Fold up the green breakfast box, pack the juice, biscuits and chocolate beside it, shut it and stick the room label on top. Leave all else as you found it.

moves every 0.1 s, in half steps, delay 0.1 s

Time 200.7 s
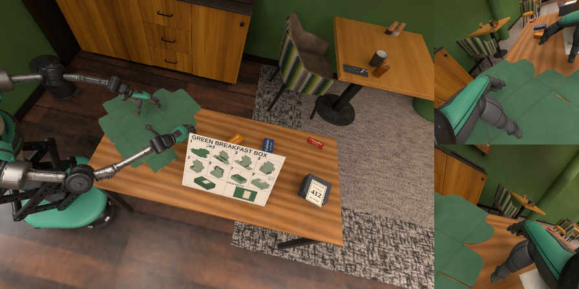C561 R479744398512592536570466563096t515488623i521606624m504607625r487607621l472604602e384718324 L430747433518595475411505455096t515512623i521394624m504394625r488393622l472396602e316713456

R499548506 L502554501
R498534504 L502538501
R496526503 L498530499
R496522500 L498524499
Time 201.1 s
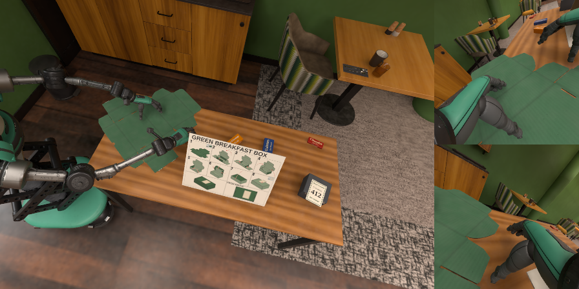C561 R479753400512592536570466563096t515488623i521606624m504607625r487607621l472604602e383720326 L431757434518595475411505455096t515512623i521394624m504394625r488393622l472396602e316717455

R497514501 L498514499
hold
hold
hold
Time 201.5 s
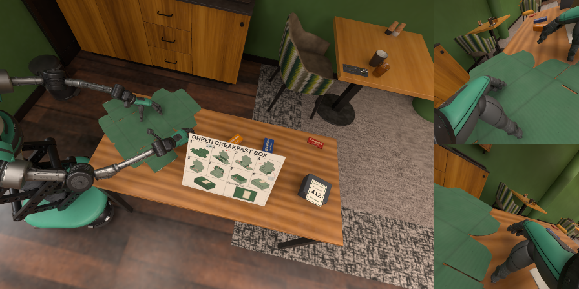C561 R478755400512592536570466563096t515488623i521606624m504607625r487607621l472604602e383721327 L430760433519595475411505455096t515512623i521394624m504393625r488392621l472396602e316718454

R495506506 L502506501
R489504515 L502508501
R485502517 L500512500r500501500
R487498518500500500500t502499500 L500514500
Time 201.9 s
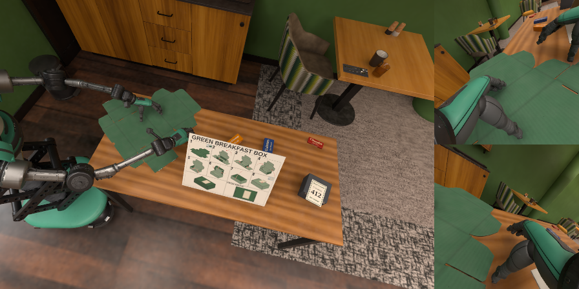C561 R477755401512593536570467563096t514488623i521606624m504607625r487607621l472604602e383721327 L430760434519595475411506455096t515512623i521394624m504394625r488393621l472396602e315718454

R492490512
R497478507 Lr499501501
R497468505506500501500t505500500
R496460509510500502500t506500500
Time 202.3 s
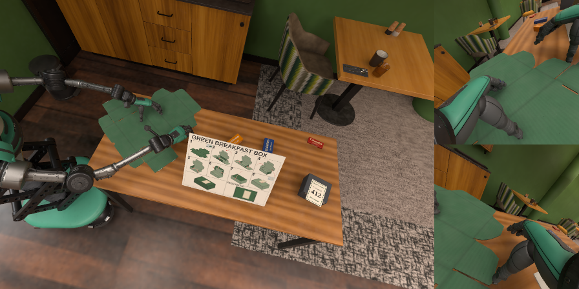C561 R475752403512593536569467564096t512487623i521606624m504607625r487607621l472604602e382722326 L430760434519595475411506455096t515513623i521394624m504394625r488393621l472396602e315718454

R490454513514500502500
R482448520521500503500t508501501 Lt499499500
R474454527523502502500t509502502e494516480
R468466536525502503500
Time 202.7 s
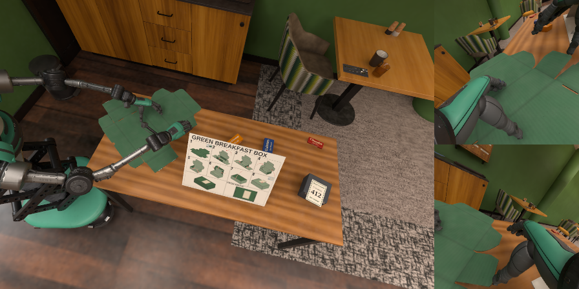C561 R472742405511589545569461561096t511486622i521606624m504607625r487607621l472604602e382723323 L430760434519595476411507455096t515513623i521394624m504394625r488393622l472396602e315718454

R463484540525502503500t511503502 Lt500498501
R459502545526502506500t511503502
R460526547523502509500t508503501
R468542544519500511500
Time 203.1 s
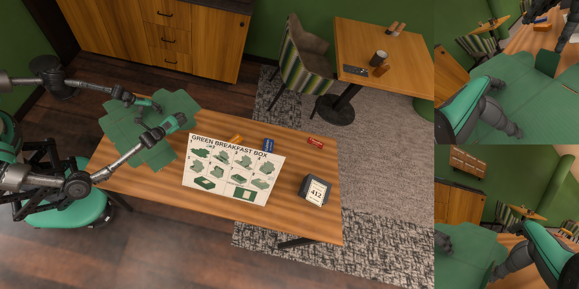C561 R466734411510581558570453554096t518487623i521606624m504607625r487607621l472604602e380727321 L430760433519595475411506455096t515512623i521394624m504393625r488392622l472396602e316718454

R472542540519498511500t498500500 L502514501m499500501
R475546534515498511500t497499500 Lr498502501
R478554527509498509500t496499500 Lt499498501
R486554520t496499500
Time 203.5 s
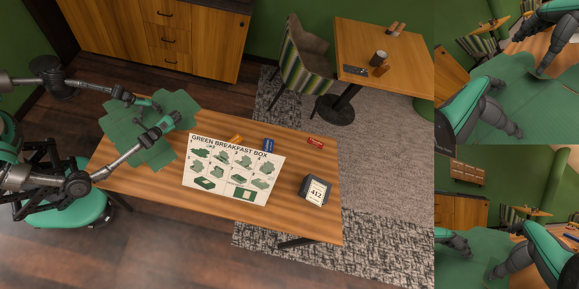C561 R457743422501572569574453548096t521489624i521606624m504607625r487607621l472604602e375734324 L430760434520595476411507455096t515513623i521394624m504394626r488393622l472396602e315718454

R492536512t496499499
R498514504t496499499 Lm500499500r499501500
Rt496499499
Rt496498499
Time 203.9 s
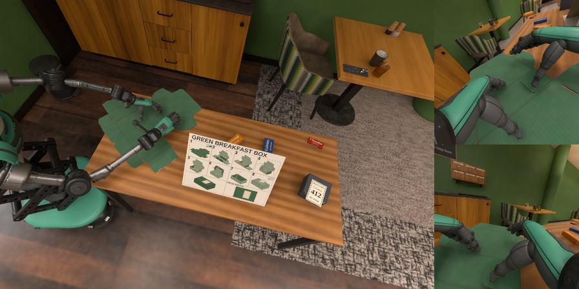C561 R455750424500571570575454547096t518489623i521606624m504607625r487607621l472604602e373736326 L430760433520595476411507455096t515513623i521394624m504394626r487393622l472396602e315719454

R503500499t496504501i500498501m500497500r500497500l500498501 Lt500496501i500502501m500502500r500504500l500502501
R510478489498500499500t497510501i500492501m500491500r500491500l500494503 Lt500491502i500508501m500508500r500509500l500506503
R517452477497500496500t499513501i500489501m500488500r500488500l500492504 Lt500486502i500511501m500512500r500513500l500508504
R523442466492502489500i500487500m500488500r500488500 Lt499482502i500513500m500512500r500514501
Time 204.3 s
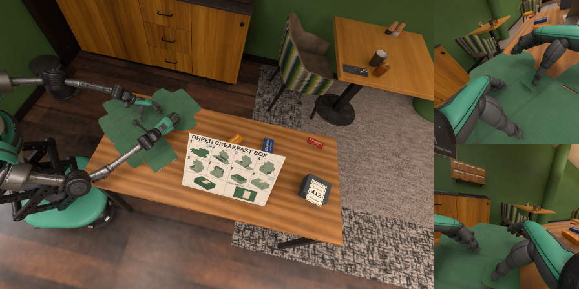C561 R455748423500572570575454547094t515493624i521602625m504603625r487603622l472602604e373736325 L431760434519595475411507455096t516513623i521398625m504395625r488394621l472398604e316718454

R529448458486504487500i500489500m500488500r500488500l500495502 Lt499483501i500511499m500513500r500514501l500505502
R538464452482502487500i500488500m500488500r500488500l501493503 Lt499484501i500512500m500508500r500514501l501507503
R544478450478498490500t500488498i500488500m500488500r500488500l501488503 L500512500t498486500i500511500m500497500r500514501l501511503
R533484463474480494500i500489500m500488500r500488500l500485502 L500492500t498485500i500506500r499513501l500510502
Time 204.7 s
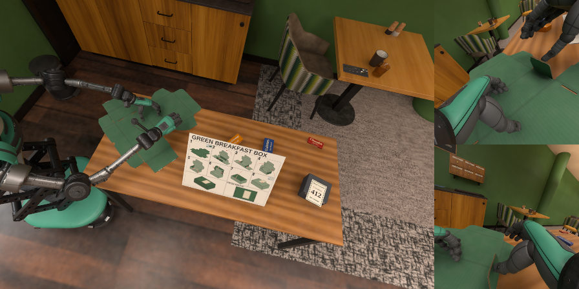C561 R462738414508577563572452550067t516504625i521586626m504587625r487587621l472594607e377731320 L430759433519595475411506455074t517500624i521414625m504409625r488405621l472406607e316718454

R518480480474462499500t500493500r500492500l500490500 L495468496500498500500t498495500i500501500m500501500r499501500
R506474492475452497500t500513501i500500499m500502500r500498500 L475454482503496493500t500494500i500503500m500509500r500501500l500504500e482494529
R499474493475450492500t500502500i500498500m500499500r500498500 L454460467509494486500t500495500i500504500r500501500
R492480494479452483500t500504499i500496500m500495500r500496500l500495500 L437478455514492485500t500499500i500502500m500501500r500502500l500501500
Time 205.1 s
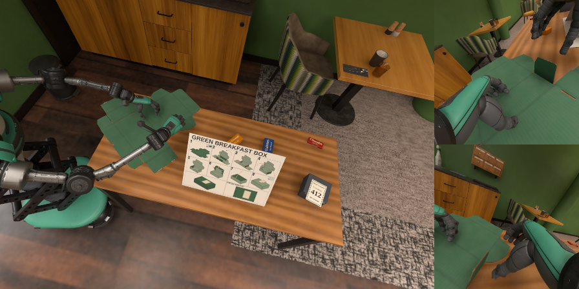C561 R466734408498588548555461574065t515496625i521576625m504577625r488576622l473579609e384718325 L429754432520595476412508454061t515490624i521420625m504409625r487411622l472417609e314717457

R487486496481454475500t500505498m500495500 L431490445515492483500t500498500m500503500r500505500l500501500
R485496495482456472500t500509499m500496500 L428496441516492481500m500505500r500505500
R482496496483458470500t500511500 L428498441516492481500t500498500m500505500r500505500e469530510
R478500496485460466500t500512500 L428498441516492481500m500505500r500505500e477526502
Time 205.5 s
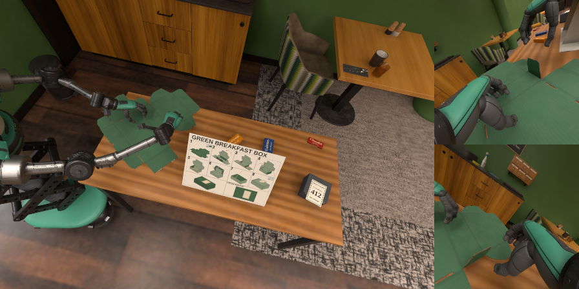C561 R464731407499594534520467592052t515505624i521572625m504573625r488572622l473575609e387704334 L415751421534593488417524450053t515486624i521422625m504415625r488417622l473419610e306723462

R477500498488460465500t500514500 L427500443516490481500m500505500r500503500e481528493
R475502497488460465500t500511499i500494499m500497499 L426500441516490481500t500490499i500505500m500502500e486528487
R475504497488460465500t500502500i500499500m499500500 L426500441516492481500t500499500i500499500m500502500e493528481
R475506497489460464500t500502500m499500500 L428500441516492481500t500502500e498528477
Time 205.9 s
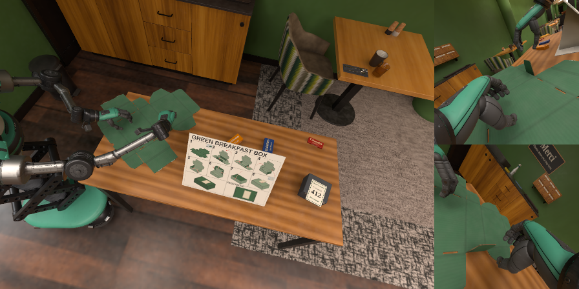C561 R459731406515595526483477596036t515520624i521571625m504571625r488572622l473574609e387705333 L399750409548587501425542449047t515483624i521423625m504420625r488421622l473419610e301729461

R475504497490460464500i500503501m500502501 L428500441516490481500i500497500e503526470
R473504496490460464500 L428500441516490481500e508526464
R473504496490460466500i500501500 L429502440516492481500
R475504497488460465500 L428502441518492482500e495546446
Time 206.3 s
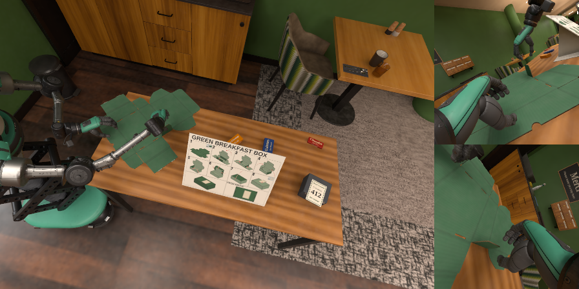C561 R455732405534590526451494587035t515521624i521572626m504572626r488572622l473574609e387710328 L384749397561578514436559450049t515485624i521422625m504421625r488421622l473419610e302735455

R477504498490462466500 L433500446515490483500e478558439
R486502498494478480500 L456502466510494489500e479542457
R494500499498492495500
R500500500
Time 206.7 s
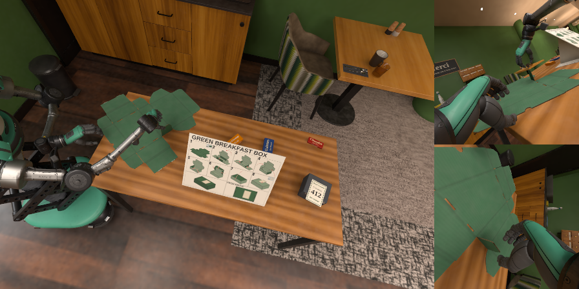C561 R451733405547583530432513572035t515522624i521572625m504572626r488572622l473574609e386713324 L371749387569568525447570453049t515485624i521422625m504421625r488421622l473419610e299745445

hold
R500500500
hold
R502508501t500504500i500495500m500494500r500495500l500495500 L497500496
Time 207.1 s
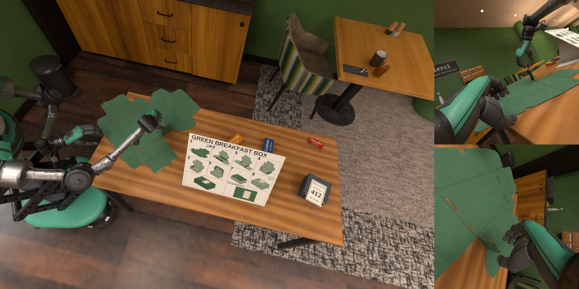C561 R451733405547583530431513572035t515522624i521572625m504572626r488572622l473574609e386712325 L372749387569568525447571454049t515485624i521422625m504421625r488421622l473419610e299745445

R505524504 L497500496e493508492
R504536506t499504500i500495500m500494499r500495500l500495500 L497500496500498500500e488514488
R504538506t499504500i500495500m500494499r500495500l500495500 L497500496e488514488
R506538507i500495500m500495500r500495500l500495500 L495500496e487514490
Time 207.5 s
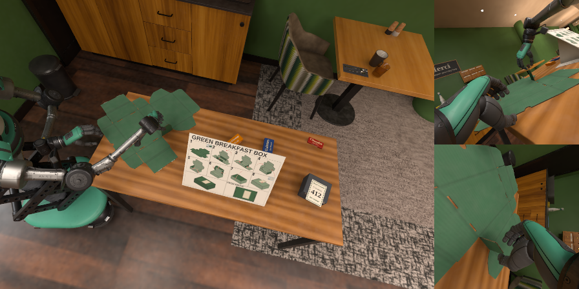C561 R451737405547583530432513572026t515525624i521567625m504566625r488567622l472570609e386714325 L371749387568568526447571453049t515485624i521422625m504421625r488421622l473419610e297746443

R506538507t500504500i500495500m500496500r500495500l500495500 L495498496e487512490
R505528504t500504500i500495500m500495500r500495500l500495500 L495500496e489510490
R501512503t500504500i500495500m500495500r500495500l500495500
Rt500504500i500494500m500495500r500495500l500495500
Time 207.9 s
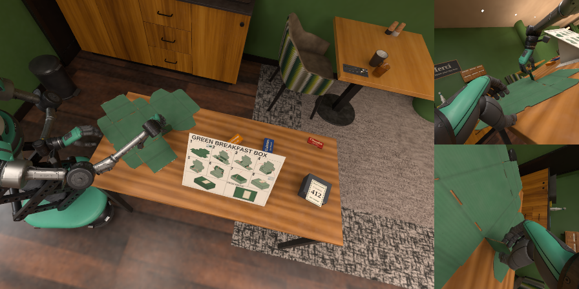C561 R453745407547583530432513572016t515530624i521561626m504560625r488561622l472563609e385715327 L370749386568568526447571453049t515485624i521422625m504421625r488421622l473419610e295749441

Rt500504500i500494500m500495500r500495500l500495500
Rt500504500i500494500m500495500r500495500l500495500
Rt500504500i500494500m500495500r500495500l500495500
Rt500504500r500496500l500496500
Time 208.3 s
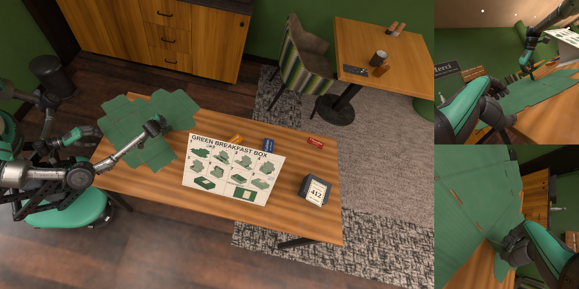C561 R453745407547583530432513572004t515535624i521554626m504554625r488555622l472557609e385716327 L370749386568568526447571453049t515485624i521422625m504421625r488421622l473419610e294749441

Rt500506498i500495498m500499499r500494500l500494500
Rt502518493i499490495m500497497
Rt503528487i498484492m501494496
Rt504529486i498482491
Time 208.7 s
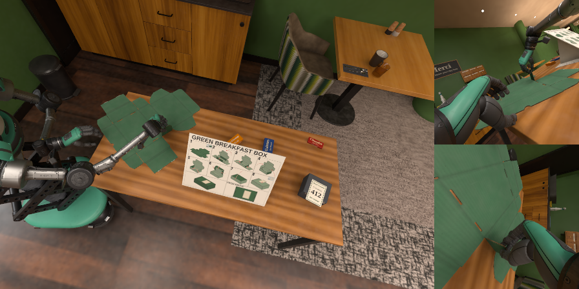C561 R453745407547583530432513572000t515537624i521553626m504551624r487548622l472550609e385716327 L370749386568568526447571453049t515485624i521422625m504421625r488421622l473419610e294749441

Ri500481492m501493497r501495498
Rt504527487m500492496r501495497
R499490502i500481491
R497476505496500503500r501498499
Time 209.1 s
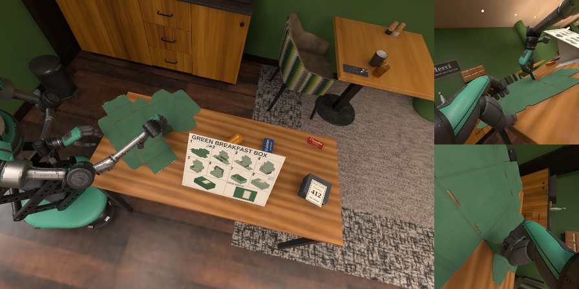C561 R453745407547583530432513572000t515539623i519552626m505551624r488546621l472549609e385716327 L370749386568568526447571453049t515485624i521422625m504421625r488421622l473419610e294749441

R497462507496500505500
R496458509496500505500r500499500
R494460508496500505500
R494460508496500505500
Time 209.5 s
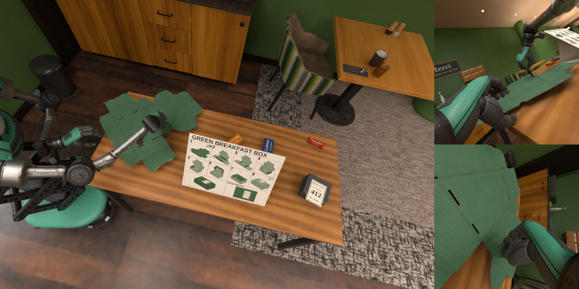C561 R452739408545585528431513571000t516539623i520552625m504551624r488545621l472549609e386711330 L370749386568568526447571453049t515485624i521422625m504421625r488421622l473419610e294749441

R497468507
hold
hold
hold
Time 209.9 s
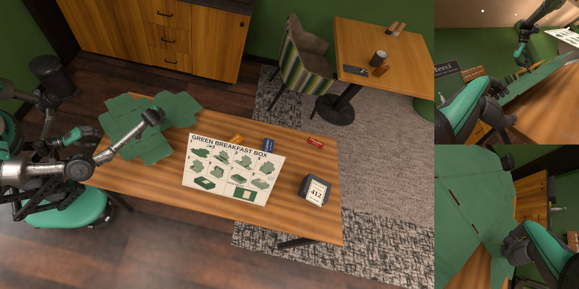C561 R451733410543586526431513571000t516539623i520552625m504551624r488545621l472549609e387707333 L370749386568568526447571453049t515485624i521422625m504421625r488421622l473419610e294749441

hold
L509506524500506500500e473506520
L518512546500512500500e456502546
L524512551500512500500
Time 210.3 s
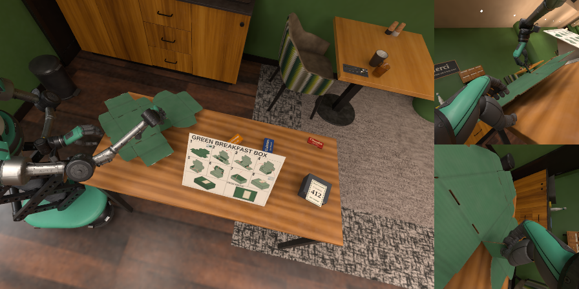C561 R451733409543586526431513571000t516539623i520552625m504551624r488545621l472549609e387708333 L372750389569568524445571455049t515485624i521422625m504421625r488421622l473419610e292750443

L528506544500508500500
Rt502527487 L528504533500504500500
L530502525
L531500524
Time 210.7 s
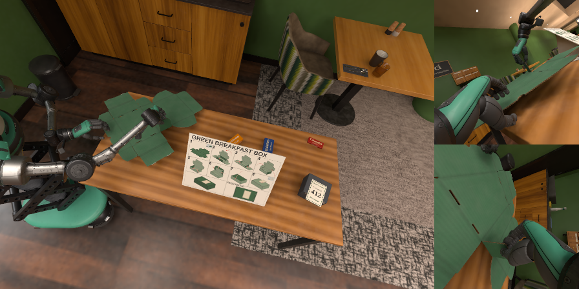C561 R451733410543586526431513571000t515539623i520552625m504551624r488545621l472549609e387708333 L378752397570569520443570458049t515485624i521422625m504421625r488421622l473419610e287747452

L527498522e507488512
L515498514
hold
hold
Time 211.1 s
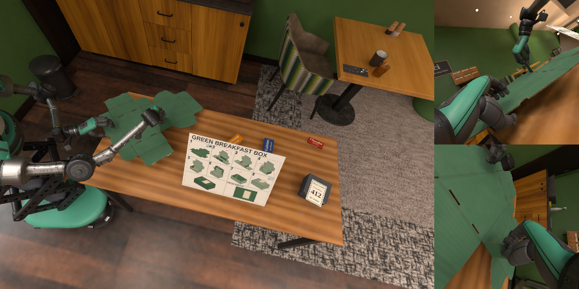C561 R451733410543586526431513571000t515539623i520552625m504551624r488545621l472549609e387708333 L383752401570569520443570458049t515485624i521422625m504421625r488421622l473419610e289745454

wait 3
L499500497
Rm501491495r500501500
hold
hold
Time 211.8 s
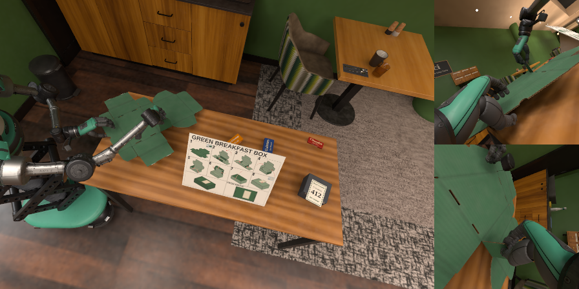C561 R451733410543586526431513571000t515539623i520552625m504551624r488545621l472549609e387708333 L382752401570569520443570458049t515485624i521422625m504421625r488421622l473419610e289745453

Lt500495500i500505500m500505500r500505500l500504500
Rt501526488r501498499
Li500505500m500505500r500505500
Lt500496500i500505500m500505500r500505500l500503500
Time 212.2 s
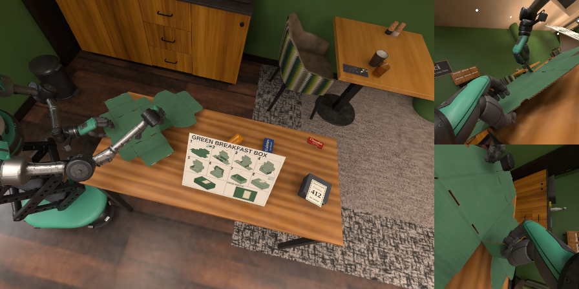C561 R451733410543586526431513571000t515539623i520552625m505551624r488545620l472549609e387708333 L382752401570569520443570458041t515481624i521426625m504426625r488425622l473423610e289745453

Li500504500m500505500r500505500l500504500
Lt500497500i500505500m500505500r500505500
Lt500497500i500504500m500505500r500506500l500504500
Lt500496500i500504500m500505500r500506500l500504500
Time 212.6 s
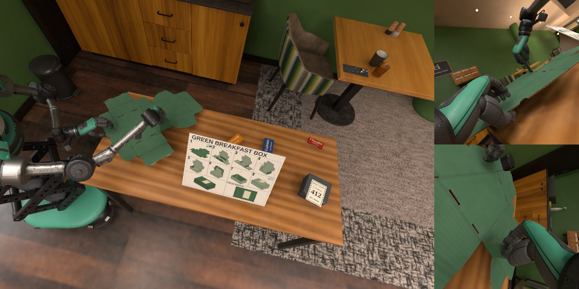C561 R451733410543586526431513571000t515539623i520552625m505551624r488545620l472549609e387708333 L382752401570569520443570458032t515478624i521432625m504431625r488431622l473426610e289745453

Li500505500m500505500r500506500l500504500
Lt500496500m500505500r500506500l500505500
Lt500496500i500505500m500505500r500506500l500505500
Lt500496500i500505500m500505500r500506500l500506500
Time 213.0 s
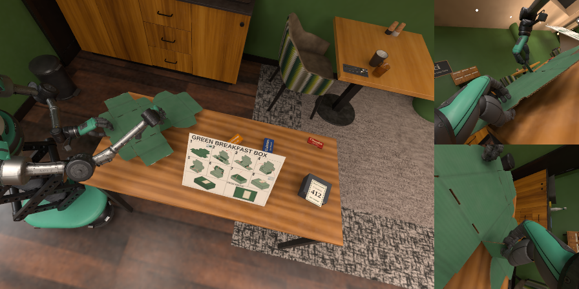C561 R451733410543586526431513571000t515539623i520552625m505551624r488545620l472549609e387708333 L382752401570569520443570458022t515474624i521437625m504438625r488439622l472432610e289745453

Lt500495500i500505500m500505500r500506500l500506500
Lt500495500i500505500m500505500r500506500l500506500
Lt499500500i500505500m500501500r500505500l500506500
Li500505500m500500499r500501499l500506500
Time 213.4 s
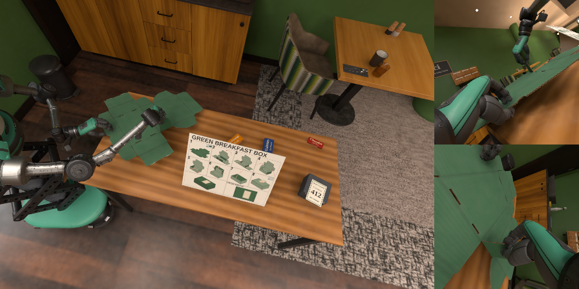C561 R451733410543586526431513571000t515539623i520552625m505551624r488545620l472549609e387707333 L382752401570569520443571458014t515471625i521443626m504442626r487446622l472440610e289745453

Ll500506500
Lt501485496i500505497m500504498r500503499l500505500
Lt503472491i499511495m500508497r500502499
Lt504465486i499516492m500510496r501504498
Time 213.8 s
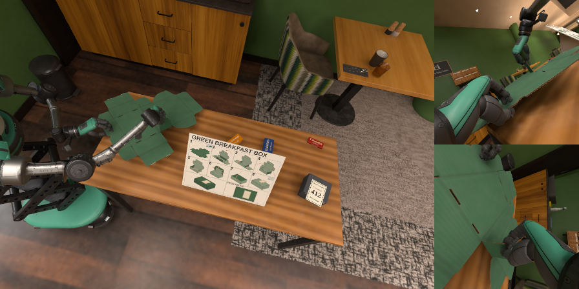C561 R451733410543586526431513571000t515539623i520552625m505551624r488545620l472549609e387708333 L383752401570568520443571458009t515469624i521445625m504444625r487447622l472447610e289745453

Lt503473489m500510496r501506497
Lt502478491i498518492m501511495
hold
R500498500499500502500
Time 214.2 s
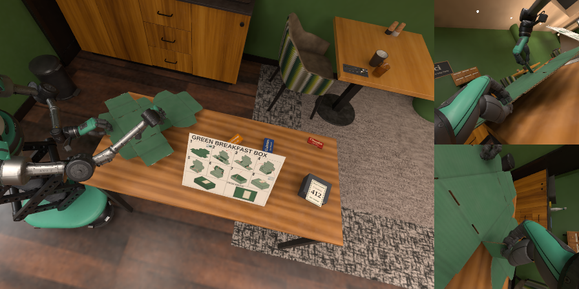C561 R451733410543586526431513571000t515539623i520552625m505550624r489545620l472549609e387708333 L383752401571568521444571458002t516462622i518446625m504445625r487448621l472447610e289745453

hold
hold
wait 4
R500502496 L506502496
R502510490501502498500 L516502490
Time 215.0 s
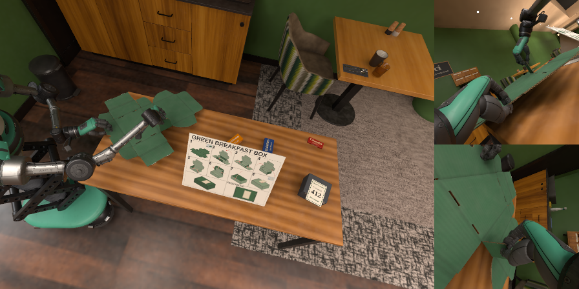C561 R451733410542587526431513571000t515539623i520552625m505550624r489545620l472549609e387707333 L383752401571568521444571458002t515462623i517447624m505445625r487448621l472447610e289745454

R507516486502504496500 L527500486496500505500
R509518482501504498500 L530500488493500510500
R506518483501504498500 L528496493488500516500
R505516485503504499500t502526488i499483492m500490494 L523490502482500525500
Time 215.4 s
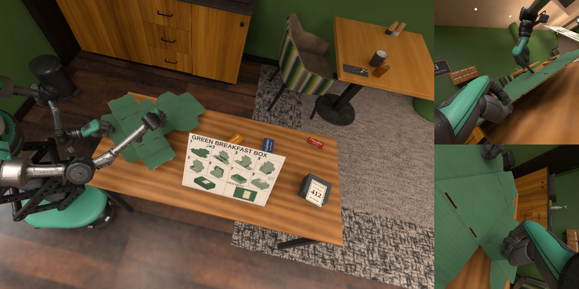C561 R452735407545586526432513572000t515539623i520551625m505551625r488546621l472549609e387710330 L386752399570569520443570457001t515462623i517448624m505446624r487449621l472447610e292746450

R503518484503504499500 L520488509477500529500e520490496
R503518484501504498500i499484493r500497498 L518488513476500531500
R505518485501504498500i498486493m502491494 L518488513476500531500
R506518483503504499500 L518488513476500531500
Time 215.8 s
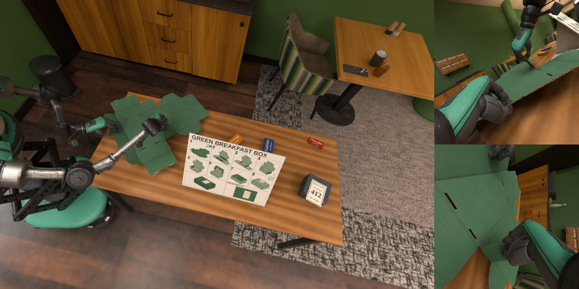C561 R454740404547584526435513574000t514539623i521551625m502551625r488547621l472549609e386713326 L391751399554584508430550449000t514463623i517449624m505447624r487448621l472447610e296744449

R506518483503504499500i500482491e498508477 L517490515476498531500
R506518483501504498500 L517492515475498530500
R504514487501504498500 L515494511480500524500i502511495r501506497
Ri499483492r500499500 L506496505490500513500
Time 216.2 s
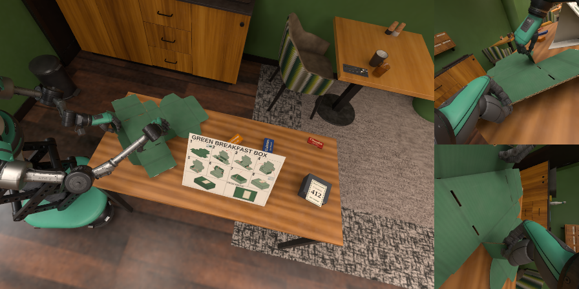C561 R456744400549583526437513576000t515539623i520551625m504550624r488545620l472549609e386715322 L394749401534594493422524442000t514464623i517451623m505448624r487447621l472447610e300743446

hold
R501498498 Lt504475489i502509495
hold
R497498501500498500500 L498500499498496499500
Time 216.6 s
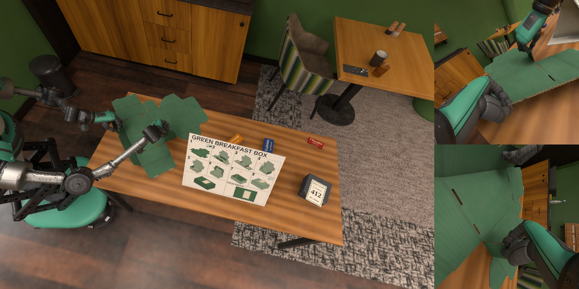C561 R456745399549583526438513577000t515539623i521552625m504550624r488545620l472549609e385716321 L395749402529595490420518442000t514464623i518452623m505448623r487447621l472447610e302742445

R494500508500494500500 L494500495498492499500i501507497
R490500513500490500500 L489500490497488501500l500501499
R487498514500488500500 L487500490497488501500i501506497e507500490
R490498511500490500500 L490500493497490501500i500505498
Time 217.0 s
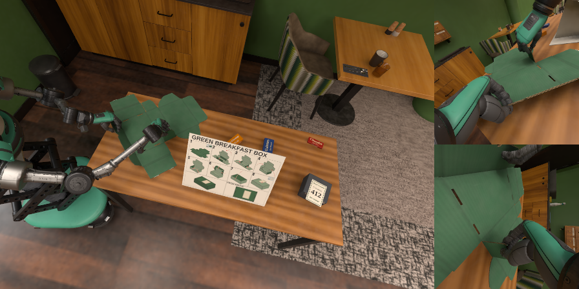C561 R455745400548583527436513575000t515539623i521551625m504550624r488545620l472549609e385716323 L394749401530595491422518440000t514464623i520452623m505448624r487446621l472447610e302743444

Li500504498l500502500
Li500503499
L500500500i500504498
Lt505475489l500500499
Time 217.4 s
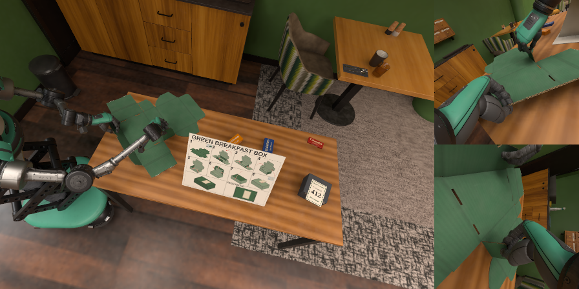C561 R454745402547583530432513572000t515539623i521551625m504550624r488545620l472549609e385715324 L392749400530595492425518436000t514464623i521452623m505448624r487446621l472448610e303742444

Rt500513495i499491497m501496498 Li499503499
Rt500501500i500499500m500499500 Lr501507497
Rt500499500i500501500m500501500r500501500l500501500 Ll500502500
Rt500499500i500502500m500502500r500502500l500502500 Li500504498l500501500
Rt500499499i500503500m500502499r500503500l500503500 Ll501502500
